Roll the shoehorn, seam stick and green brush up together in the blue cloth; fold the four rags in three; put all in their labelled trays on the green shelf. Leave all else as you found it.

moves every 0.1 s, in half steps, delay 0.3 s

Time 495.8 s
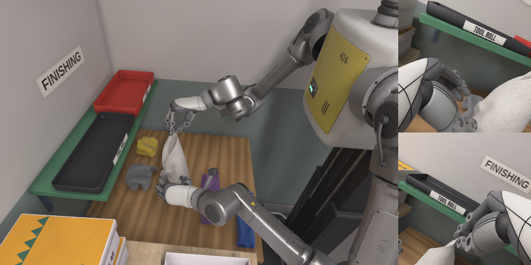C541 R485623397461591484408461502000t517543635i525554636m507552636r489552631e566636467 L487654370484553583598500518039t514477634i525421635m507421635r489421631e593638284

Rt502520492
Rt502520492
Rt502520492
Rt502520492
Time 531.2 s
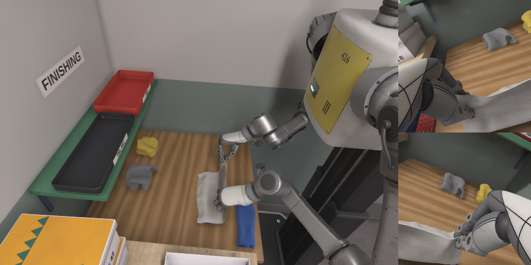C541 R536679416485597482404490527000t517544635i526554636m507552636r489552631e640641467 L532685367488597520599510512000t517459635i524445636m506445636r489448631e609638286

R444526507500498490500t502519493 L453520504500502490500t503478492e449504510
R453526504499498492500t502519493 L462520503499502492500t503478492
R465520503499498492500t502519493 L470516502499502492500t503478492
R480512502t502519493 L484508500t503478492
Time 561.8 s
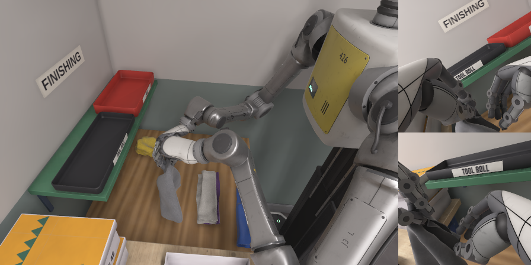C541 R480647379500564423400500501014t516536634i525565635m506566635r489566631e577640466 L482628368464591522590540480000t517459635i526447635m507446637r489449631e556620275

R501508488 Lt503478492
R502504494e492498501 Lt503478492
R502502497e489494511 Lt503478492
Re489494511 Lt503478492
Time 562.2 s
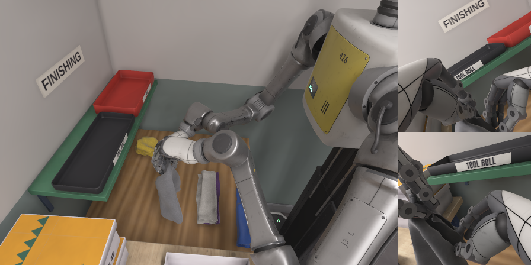C541 R480650375500564423400500501014t516536634i525565635m506566635r489566631e577641462 L482628368464591522590540480000t517459635i526447635m507446637r489449631e556620275

Lt503478492
Lt503478492
Lt503478492
Lt503478492
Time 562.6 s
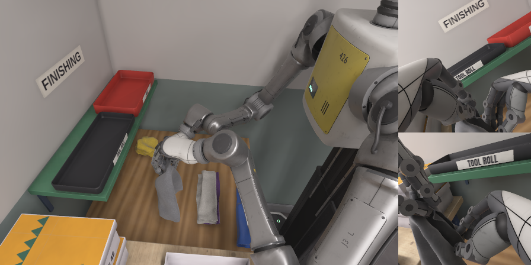C541 R480651374499564423400500501014t516536634i525565635m506566635r489566631e576641463 L482628368464591522590540480000t517459635i526447635m507446637r489449631e555620275

Lt503478492
Lt503478492
Lt503478492
Lt503478492
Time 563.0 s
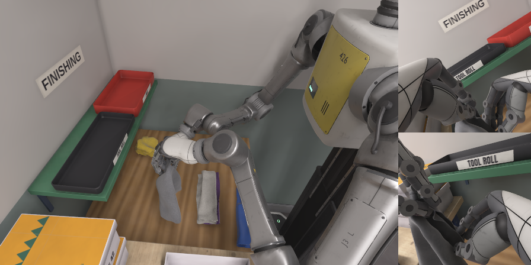C541 R480651374499564423400500501014t516536634i525565635m506566635r489566631e576641463 L483628368464591522590540480000t517459635i526447635m507446637r489449631e556620275

Lt503478492
Lt503478492
Lt503478492
Lt503478492
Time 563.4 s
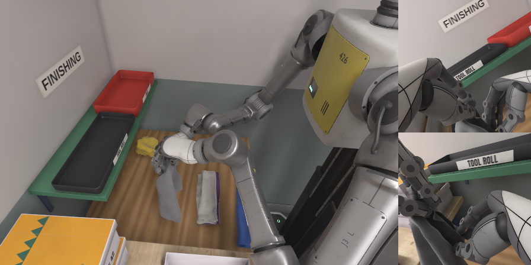C541 R480651374499564423400500501014t516536634i525565635m506566635r489566631e576641463 L482628368464591522590540480000t517459635i526447635m507446637r489449631e556620275

Lt503478492
Lt503478492
Lt503478492
Lt503478492
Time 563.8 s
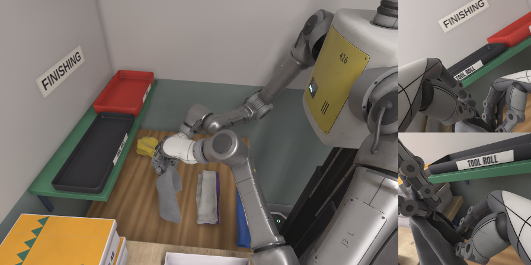C541 R480651374499564423400500501014t516536634i525565635m506566635r489566631e576641463 L482628368464591522590540480000t517459635i526447635m507446637r489449631e555620275

Lt503478492
Lt503478492
Lt503478492
Lt503478492
R503500500 Lt503478492
R503504500 Lt503478492
R501506498 Lt503478492
R501506498 Lt503478492
Lt503478492
Lt503478492
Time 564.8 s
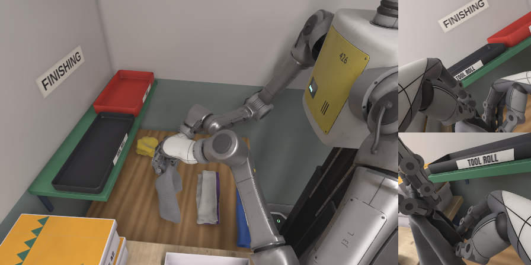C541 R480651374499564423400500501014t516536634i525565635m506566635r489566631e576641463 L482628368464591522590540480000t517459635i526447635m507446637r489449631e555620275

Rt500501500i500499500m500499500r500499500 Lt503478492
Rt501505500i500495500m500496500r500495500 Lt503478492
Rm500496500 Lt503478492
Rt501504500i500495500m500495500r500495500 Lt503478492
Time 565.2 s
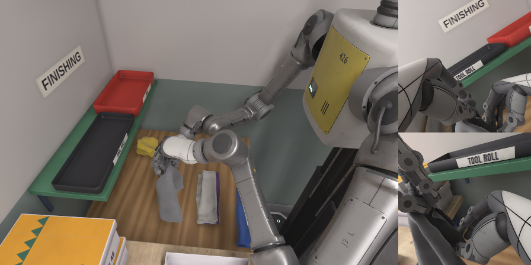C541 R480652373499564423400500501014t516536634i525565635m506565635r489566631e576641463 L482628368464591522590540480000t517459635i526447635m507446637r489449631e555620275

Rt501504500i500495500m500495500r500495500 Lt503478492
Rt501504500i500495500m500495500r500495500 Lt503478492
Rt501504500i500494500m500495500r500495500 Lt503478492
Rt501505500i500494499m500495500r500495500 Lt503478492
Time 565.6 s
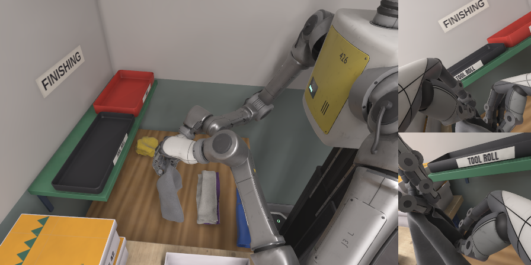C541 R480652373499564423400500501003t517541634i525560636m506560635r489561631e576641463 L482628368464591522590540480000t517459635i526447635m507446637r489449631e555620275

Rt501506500i500493498m500495500r500495500 Lt503478492
Ri499496499m500498500 Lt503478492
Rt501511496i498492497m500497498 Lt503478492
Rt502518494i496488496m499494497 Lt503478492
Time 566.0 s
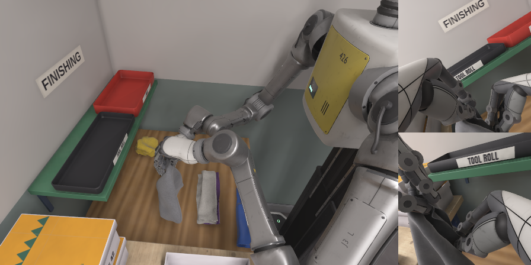C541 R480652373499564423400500501000t517542635i526556636m507555636r489554632e576641463 L482628368464591522590540480000t517459636i526447635m507446637r489449631e556620275

Rt503522491i496486494m499493496 Lt503478492
Rt503522492 Lt503478492
Rt503522492 Lt503478492
Rt502521492m500495498 Lt503478492
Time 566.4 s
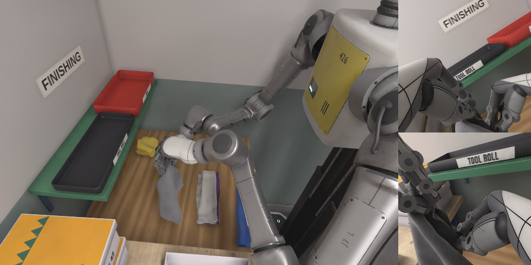C541 R480652373499564423400500501000t517543636i526556636m506553635r489551631e576641463 L482628368464591522590540480000t517459636i526447635m507446637r489449631e556620275

Rt502521492 Lt503478492
Rt502521492 Lt503478492
Rt502521492 Lt503478492
Rt502521492 Lt503478492
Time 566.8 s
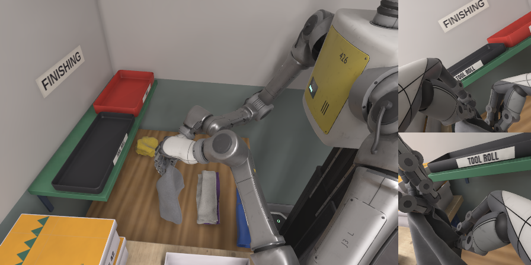C541 R480652373499564423400500501000t517544635i527556636m506552635r489551631e576641463 L482628368464591522590540480000t517459636i526447635m507446637r489449631e556620275

Rt502521492 Lt503478492
Rt502521492 Lt503478492
Rt502521492 Lt503478492
Rt502521492 Lt503478492
Rt502521492 Lt503478492
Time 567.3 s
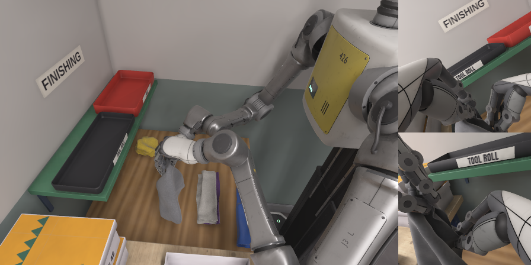C541 R480652373499564423400500501000t517544635i527556636m506552635r489551631e576641463 L482628368464591522590540480000t517459636i526447635m507446637r489449631e556620275

Rt502521492 Lt503478492
R505496507506502502500t502521492 L502498501505500497500t503478492
R506492515511504506500t502521492 L503498502512498494500t503478492
R507486521514504508500t502521492 L504498501515498491500t503478492
R507484523517504508500t502521492 L506498502516498490500t503478492
R506482525517504508500t502521492 L504498501516498490500t503478492
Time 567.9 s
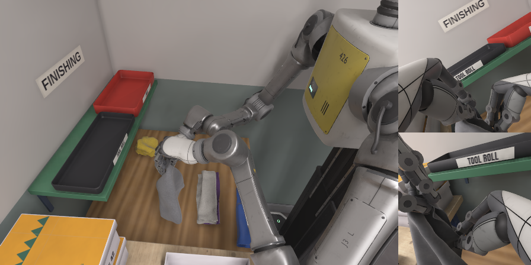C541 R480652374499564424400500501000t517544635i527556636m506552635r489551631e576641462 L482628368465591522590540480000t517459636i526447635m507446637r489449631e556620274

R506480525515504510500t502521492 L504498501516498490500t503478492
R505478527514504508500t502521492 L501500498516500490500t503478492
R506476528515504507500t502521492 L502504497516500490500t503478492
R506472531517504508500t502521492 L504508495517498491500t503478492
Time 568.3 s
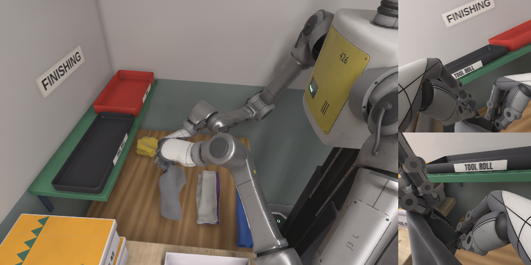C541 R481650379493573432400494504000t517544635i527556636m506551635r489551631e577641463 L483628369471590533593535486000t517459636i526447635m507446637r489449631e558620274

R508470532517504508500t502521492 L505514494517498491500t503478492
R508468529517504508500t502521492 L502516494516498490500t503478492e517498488
R507466526517504508500t502521492 L502518494516498490500t503478492
R505466522517504508500t502521492i495486495 L501518498516498490500t503478492
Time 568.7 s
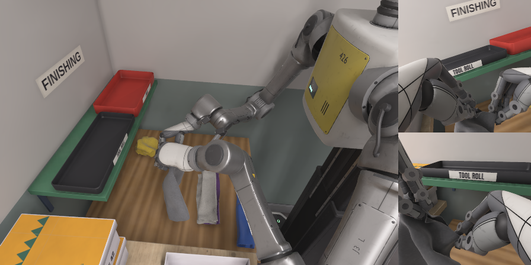C541 R481645385486580441401487506000t517544635i527556636m506551635r489551631e578641466 L483629369478587543595529490000t517459636i526447635m507446637r489449631e562621272

R506464518515504507500t502521492 L502520504516498490500t503478492
R509462512514504508500t502521492e479492504 L501522508516498490500t503478492
R510460510515504510500t502521492 L502524514516498490500t503478492
R508464509517504508500t502521492 L502522517516500490500t503478492
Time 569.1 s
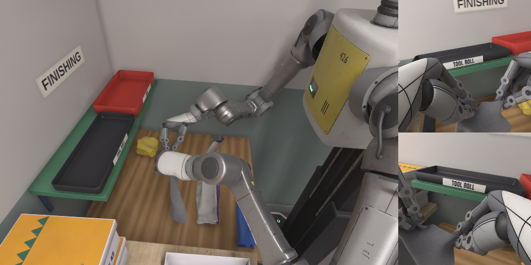C541 R482639390480584450402481507000t517544635i527556636m506551635r489551631e576640468 L484632368483584552597523494000t517459635i526447635m507446637r489449631e566621270

R509466507515504507500t502521492 L502518520516500490500t503478492
R509468507515504507500t502521492 L502514517516498490500t503478492
R510470510517504508500t502521492 L502510520516498490500t503478492
R508472509517504508500t502521492 L502506520516498490500t503478492
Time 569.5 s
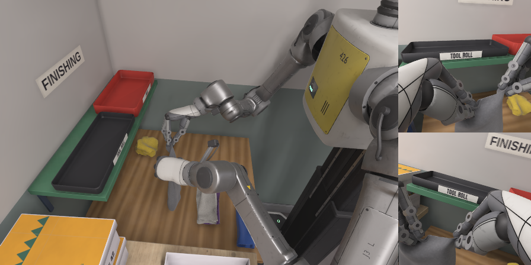C541 R483631393473588462404474508000t517544635i527556636m506551635r489551631e572638468 L484637371490577563599515497000t517459635i526447635m507446637r489449631e569624272

R508474509517504508500t502521492 L504506521516498490500t503478492
R507480508517504508500t502521492 L504506518516498490500t503478492
R506484505514504508500t502521492 L502506514515498491500t503478492
R506488502511504506500t502521492 L502504507511500493500t503478492
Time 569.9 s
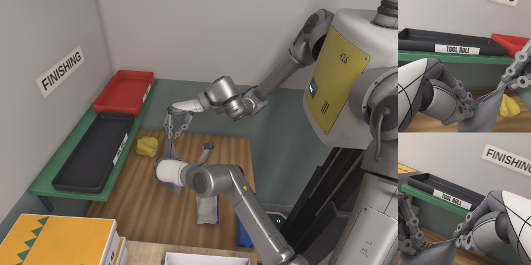C541 R484626395468590472405468508000t517544635i527556636m506551635r489551631e569637466 L484639375495570571600508499000t517459635i526447635m507446637r489449631e570627275

Rt502521492 Lt503478492
Rt502521492 Lt503478492
Rt502521492 Lt503478492
Rt502521492 Lt503478492
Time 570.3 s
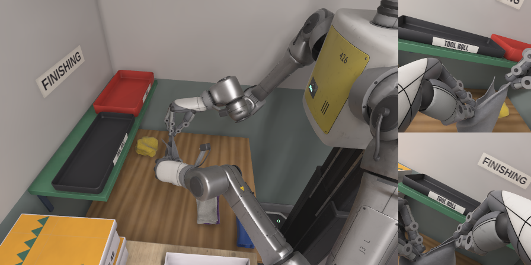C541 R485623396461591483408462507000t517544635i526554636m506551635r489551631e566636465 L484640378499561579600501501000t517459635i526447635m507446637r489449631e571629277

Rt502521492 Lt503478492
Rt502521492 Lt503478492
Rt502521492 Lt503478492
Rt502521492 Lt503478492
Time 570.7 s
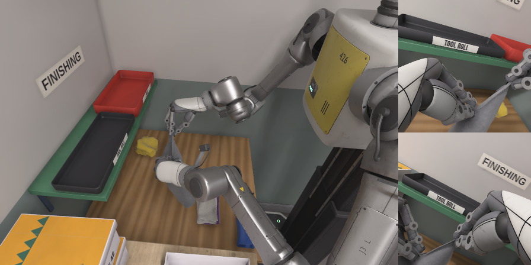C541 R485623396461591484408462507000t517544635i526554636m506551635r489551631e566636465 L484640378499561579600500501000t517459635i526447635m507446637r489449631e571628277

Rt502521492 Lt503478492
Rt502521492 Lt503478492
Rt502521492 Lt503478492
Rt502521492 Lt503478492
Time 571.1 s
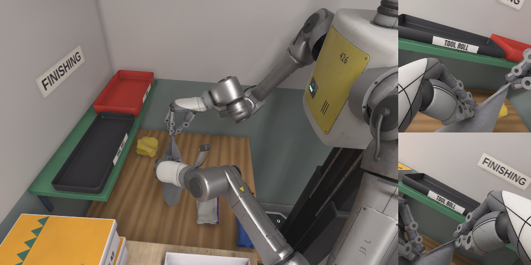C541 R485623396461591484408462507000t517544635i526554636m506551635r489551631e566636465 L484640378499561579600500501000t517459635i526447635m507446637r489449631e571628277

Rt502521492 Lt503478492
Rt502521492 Lt503478492
Rt502521492 Lt503478492
Rt502521492 Lt503478492
